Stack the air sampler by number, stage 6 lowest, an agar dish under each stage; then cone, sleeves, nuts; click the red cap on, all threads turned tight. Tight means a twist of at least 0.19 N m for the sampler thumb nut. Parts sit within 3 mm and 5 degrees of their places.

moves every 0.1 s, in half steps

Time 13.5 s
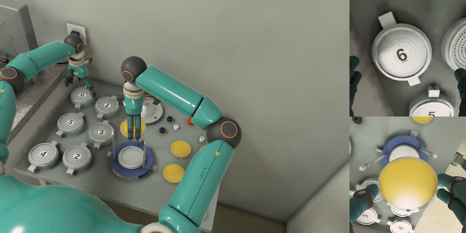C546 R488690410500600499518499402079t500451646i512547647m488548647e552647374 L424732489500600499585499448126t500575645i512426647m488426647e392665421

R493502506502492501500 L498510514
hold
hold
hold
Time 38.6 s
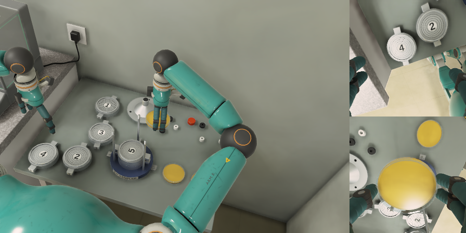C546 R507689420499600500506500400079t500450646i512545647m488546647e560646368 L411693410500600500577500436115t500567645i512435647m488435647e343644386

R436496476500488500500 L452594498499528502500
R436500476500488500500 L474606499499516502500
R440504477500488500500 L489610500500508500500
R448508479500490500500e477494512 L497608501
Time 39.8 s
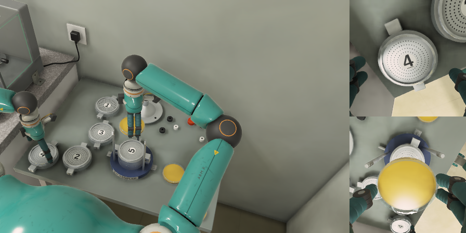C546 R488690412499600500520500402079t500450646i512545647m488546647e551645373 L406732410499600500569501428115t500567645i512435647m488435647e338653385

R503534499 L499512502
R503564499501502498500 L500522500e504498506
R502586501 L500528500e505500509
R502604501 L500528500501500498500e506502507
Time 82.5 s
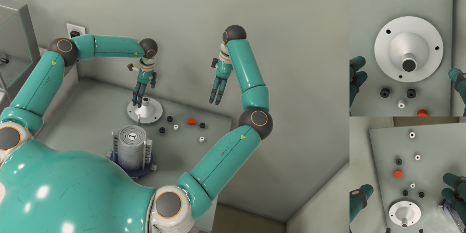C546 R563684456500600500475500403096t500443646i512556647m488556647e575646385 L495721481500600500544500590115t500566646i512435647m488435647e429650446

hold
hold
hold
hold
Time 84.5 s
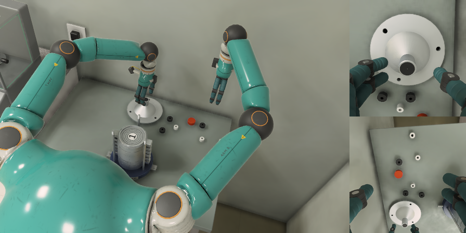C546 R562683455500600500475500403096t500443646i512556647m488556647e575646385 L495725480500600500544500590060t500543646i512467647m488467647e430653446

L501514503502502501500t500490500i500505500m500505500
L499514502t500489500
L500514500500500500500t500493498i500508498m500508498
L500512500t500497500i500501500m500501500
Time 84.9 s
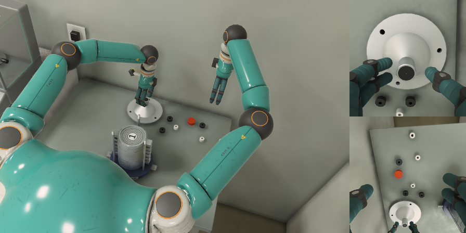C546 R562683455500600500475500403096t500443646i512556647m488556647e575646385 L495728481500600501545499589043t500532645i512472647m488472647e431654446

L500510500t500494499i500504499m500504499
L500508500t500498501i500498501m500498501
L500506500i500498500
L500504500
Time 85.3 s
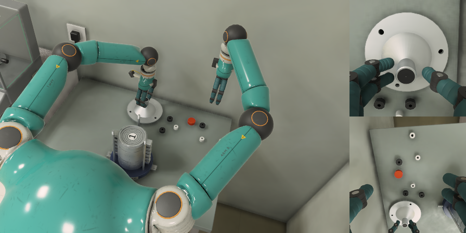C546 R562683455500600500475500403096t500443646i512556647m488556647e575646385 L496730481500600501544500590039t500529646i512473647m488473647e431655447

hold
hold
hold
Lt500491500i500508501m500509500
Lt500487500i500512501m500513500
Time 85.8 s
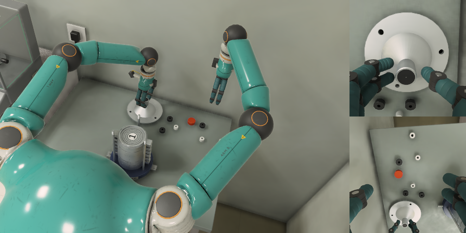C546 R562683455500600500475500403096t500443646i512556647m488556647e575646385 L496730481500600501544500590032t500525646i512475647m488476647e431655447

Lt500487500i500512500m500513500
Lt500495499i500504499m500504499
Lt500487494i500509496m500511495
Lt500477487i500517492m500519491
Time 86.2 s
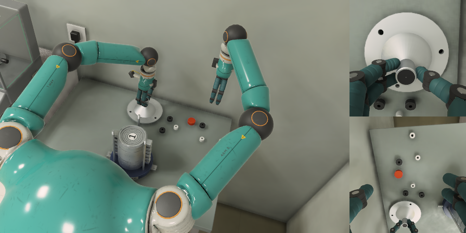C546 R562683455500600500475500403096t500443646i512556647m488556647e575646385 L495730481500600500544500590018t500518645i512482646m488482647e431655447

R500502500 L500494500t500479490i500516494m500518493
R499506497500502500500 L500480500t500479490m500518493
R500514496500506500500 L501456498
R500524496500512500500 L499428497i500516494
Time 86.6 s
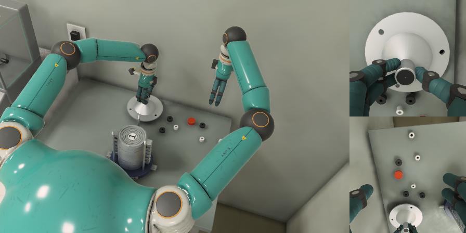C546 R562685455500600500472500404096t500443646i512556647m488556647e576647384 L496724481500600500544500590017t500517645i512483646m488482646e430654446

R498534495500516500500 L499406493t500477489i500518493m500521492
R497544492500520500500 L499396488t500474487i500520492m500523490
R496550489500522500500 L500396480t500471484i500522490m500525488
R499554488500522500500 L499396473
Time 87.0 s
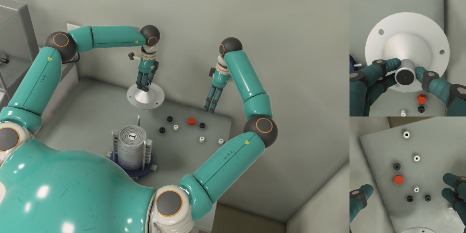C546 R561695453500600500458500409096t500443646i512556647m488556647e579651382 L495703478500600501544499590017t500516645i512483646m488483646e429644444

R498554490500524500500 L495400463499502502500
R496554489500524500500e517516488 L494406451m500525489e490446478
R496554489500524500500 L492414439e480446476
R496556489500524500500 L492424426497502501500e478448475
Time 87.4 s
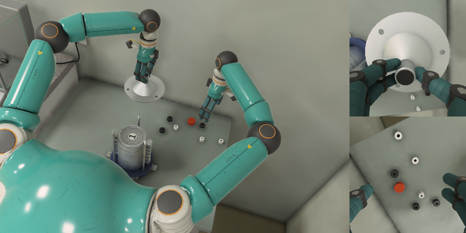C546 R561707451500600500442500418096t500443646i512556647m488556647e583655380 L494683466500600500545500589016t500516644i512483646m488483646e426632439

R498556490500524500500 L490438414
R498554490499524502500 L489450407
R496554489499524502500 L490464401497502501500
R497554488500524500500 L489476398
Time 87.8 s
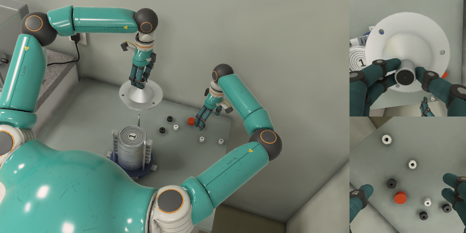C546 R560719448499600500429499430096t500443646i512556647m488556647e585660378 L492674446499600499547501588016t500516644i512483646m488483646e420623434

R498554490500524500500 L488488396497502501500
R498552490500522500500 L488498394
R498548490500520500500 L489504398497502501500
R499538493500518500500 L487508407497504501500e496492494
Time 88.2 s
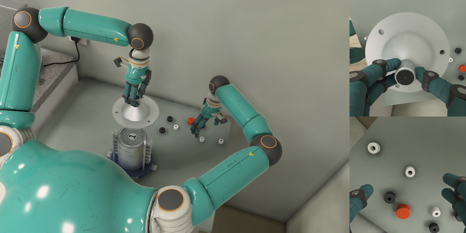C546 R560729446499600500418499443096t500443646i512556647m488556647e587665377 L490674424499600499548502588016t500516644i512483646m488483646e416618431

R498528495500512500500 L491510423e501498498
R497518497500508500500 L494508449
R501510498 L497504472
L499500488
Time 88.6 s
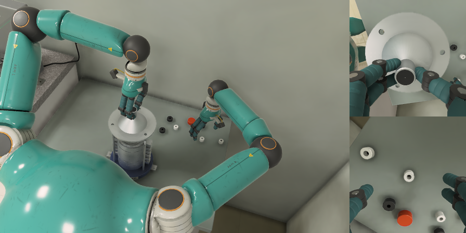C546 R559733445499600500415499447096t500443646i512556647m488556647e587667377 L489675414499600498549502587016t500516644i512483646m488483646e416618430

R500500500
hold
hold
Rt500509500i500492500m500492500e500494500 L500502500
R500502500t500512500i500489500m500488500 L500506500
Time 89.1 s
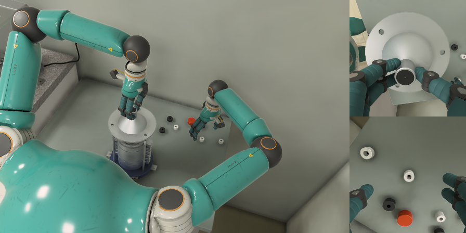C546 R559733446499600500415499447093t500445646i512554647m488554647e587667377 L489676414499600498549503587016t500516644i512483646m488483646e416618430

R500506500t500511500i500489500m500488500 L500512500
R499506502i500489500m500488500 L502514501
R500510500t500504500i500488500m500488500 L500516500
R500512500t500504500i500488500m500488500 L500514500
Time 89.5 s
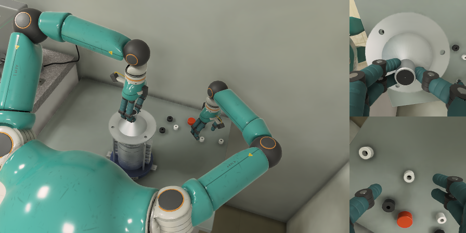C546 R559734446499600500415499447067t500455646i512540647m488539647e587667377 L489679414499600498549503587016t500516644i512483646m488483646e417619431

R498516499t500506500i500488500m500488500 L500514500
R498518499t500510500i500488500m500488500 L500514500
R500520500t500512500i500495500m500495500 L500516500
R500520500503500499500t500512500i500494500m500495500 L500518500t500472485i500522491m500526488
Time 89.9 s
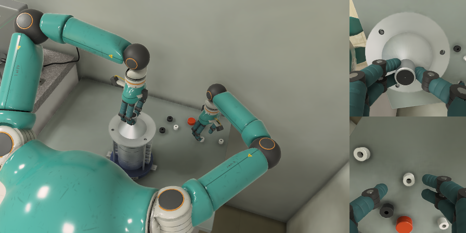C546 R559738446499600500415499447044t500465646i512527647m488526647e587669377 L489682414499600498549503587016t500516644i512483646m488483646e417620432

R500520500t500502500i500498500m500498500 L500520500
R500518500t500507498i500490498m500491498 L500520500
R500516500t500504500i500498500m500498500 L500520500
R500512500t500508499i500495499m500495499 L500520500
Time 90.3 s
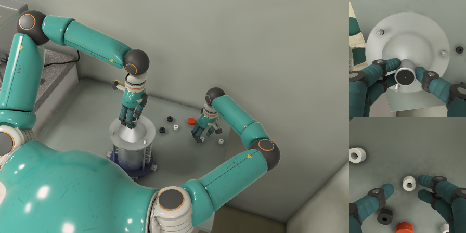C546 R559742446500600501415500447030t500473645i512521646m488521646e588671377 L489687414499600498549503587016t500516645i512483646m488483646e417622433

R500510500t500517495i500489497m500489497 L500518500
R500508500t500501500i500502500m500502500 L500518500
R500506500 L500514500
R500504500m500508502 L500508500
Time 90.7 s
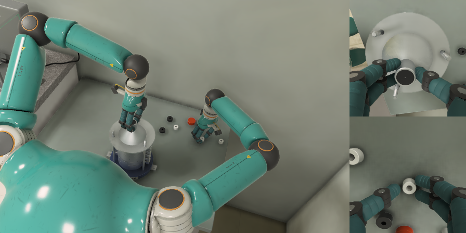C546 R559744446500600501415500447023t500479644i512520646m488519646e587672377 L489691414499600498549503587016t500516645i512483646m488483646e418624434

L500502500
hold
L500502500
hold
Rt500503500i500497500m500496500 L500504500t500478490i500517494m500520492
Rt500504500i500496500m500495500 Lt500492497i500506498m500507498
Rm500495500 Lt500501500i500499500m500499500
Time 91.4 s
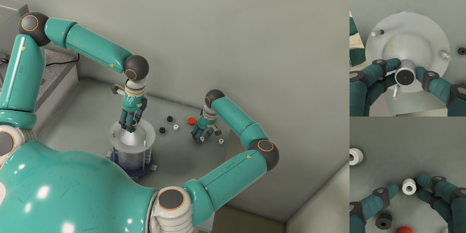C546 R559744446500600501415500447024t500479645i512520646m488520647e587672377 L489691414499600498549502587018t500517645i512482646m488482647e418624434

Rt500504500i500496500m500495500 Lt500502500i500498500m500498500
Rt500504500i500496500m500495500 Lt500503500i500497500m500497500
Rt500504500i500496500m500495500 Lt500504500i500496500m500497500
Rt500504500i500496500m500495500 Lt500510500i500491500m500491500
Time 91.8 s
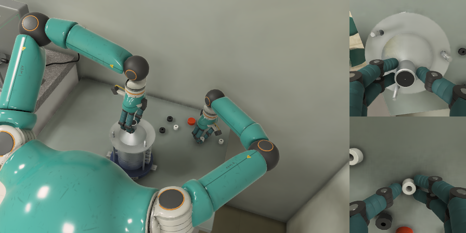C546 R559744446500600501415500447014t500483645i512516646m488514647e587672377 L489692414499600498549503587026t500521645i512478646m488478647e418624435

Rt500504500i500496500m500495500 Lm500492500
Rt500499501i500496501m500499500 Lm500495500
Rt500501500i500501500m500498499
Rt500504498i500498499m500496498 Lt500501501
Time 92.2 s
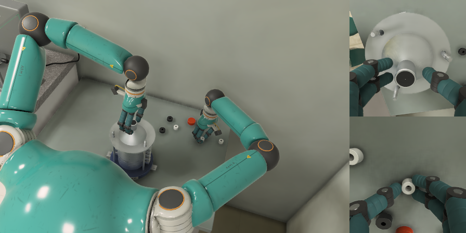C546 R559744446500600501415500447013t500483646i512514647m488513647e587672377 L489692414499600498549503587040t500529645i512472646m488472647e418624434

Rt500508497i500496498m500494498
R500498500t500508497 L500498500
R498488499i500495498m500494498 L500490500e498490495
R496474500i500494498 L500482500
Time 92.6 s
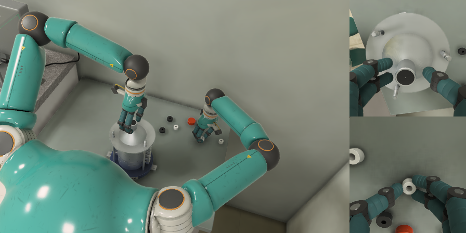C546 R559742446500600501415500447010t500485645i512514646m488512647e587671377 L489690414499600498549503587041t500530646i512471646m488472647e418623434

R482452496500504500500 L500466504
R465436491498508499500t500507497m500493498 L498454514
R444426488500512500500e490460507 L494454537
R429432483499514502500t500508497e486460511 L490466561
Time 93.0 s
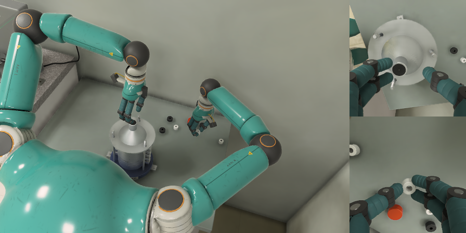C546 R550728443500600501412500453010t500486645i512514646m488512647e586665378 L488681419499600498549503587041t500530646i512471646m488472647e416621433

R421434480499514502500 L487482578
R419436479498516499500 L485492583503500499500
R420432482498516499500 L485494583
R419432481499516502500 L486494584
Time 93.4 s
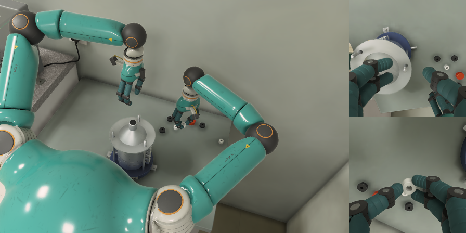C546 R533714439500600500407500463010t500486645i512514646m488512647e582658381 L485679437499600498549502587041t500530646i512471646m488472647e411625436

R419434479499516502500 L487496582
R421436480500516500500e463458525 L487496582e495510506
R419436479498514499500e458456525 L485498583503500499500
R418436478497514501500e453458527 L485496583
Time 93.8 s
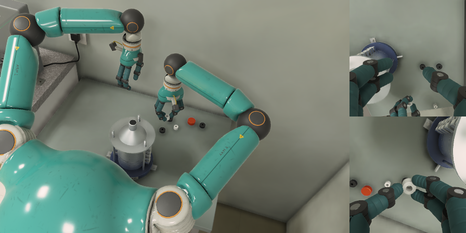C546 R516700434500600500404500474010t500486645i512514646m488512647e574649386 L482679455500600499549501587041t500530646i512471646m488472647e410628438

R417438480499516502500 L485500583
R419438481500516500500 L488502580
R423446481500516500500 L490508572
R429452481499514502500 L492508558503500499500
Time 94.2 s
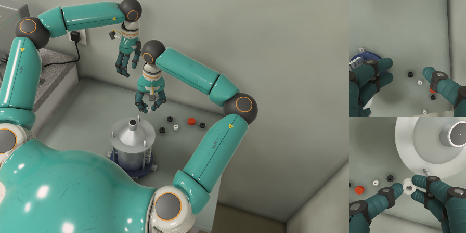C546 R499688430500600500401500486010t500486645i512514646m488512647e563641392 L479679471499600499549501587041t500530646i512471646m488472647e411632440

R447472485499510502500 L494510537
R467490492500506500500 L497510521
R486500498 L500508509
R496500500499502502500
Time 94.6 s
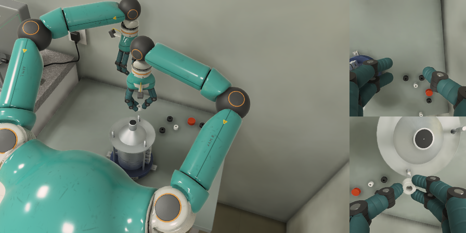C546 R492685429500600500401500489010t500486645i512514646m488512647e558638394 L478681475500600500549500587041t500530646i512471646m488472647e412633441

L500500500
hold
hold
hold
R503512499
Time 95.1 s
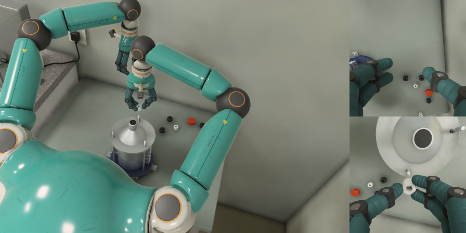C546 R492685429499600499401499490010t500486645i512514646m488512647e558638394 L478681475500600500549500587041t500530646i512471646m488472647e412633441

R503522499501498498500e505502498
R503532499
R500534500
R500534500
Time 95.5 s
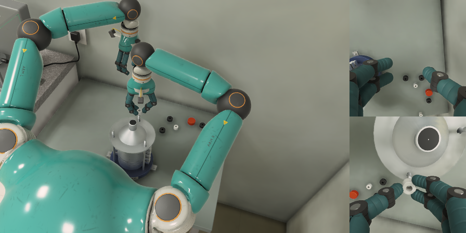C546 R493691428500600500401500489010t500486645i512514646m488512647e559640394 L478681475500600500549500587041t500530646i512471646m488472647e412633441

R500530500
R500530500
R500532500
R500532500
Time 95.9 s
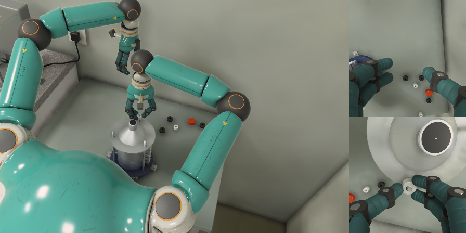C546 R493698428500600500401500489010t500486645i512514646m488512647e560644395 L478681475500600500549500587041t500530646i512471646m488472647e412633441

R500526500
R500514500
hold
hold
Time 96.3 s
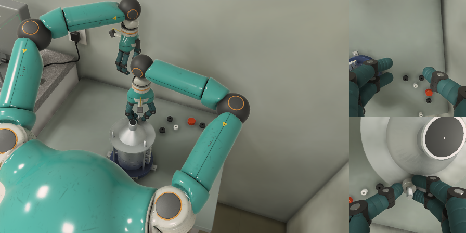C546 R493701428500600500401500489010t500486645i512514646m488511647e560645396 L478681475500600500549500587041t500530646i512471646m488472647e412633441

R500500500t500504499i500497499m500497499 Lt500495500i500504500m500505500
Rt500501500i500499500m500499500
R500498500t500499500i500502500m500502500 Li500504500
R500494500t500497500i500503500m500503500 L503502499t500496499m500503499
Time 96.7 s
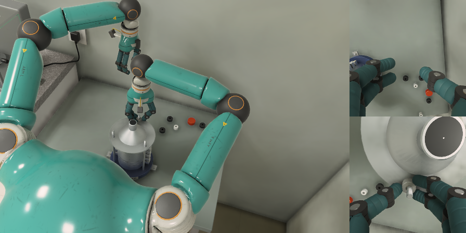C546 R493701428500600500401500489013t500484645i512515647m488513647e560645396 L478681475500600500549500587032t500525646i512475646m488477647e412633441

R500486500t500496500i500504500m500504500 L510510498t500499500i500502500m500501500
R503472499t500492500i500508500m500511500 L520522494500498500500
R513444495t500494500m500509500e503468484 L541540488500496500500t500501500
R527422488t500496500e516458470 L560558483500496500500
